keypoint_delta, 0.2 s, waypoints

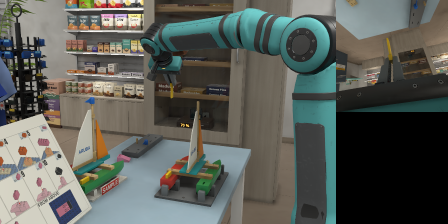R 17 187 1379, 24 70 67, -94 0 34, 7. Base. Camera 1258, 0 21 98, 100 -1 0

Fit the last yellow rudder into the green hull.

R517466436495501502507501498 B500500500
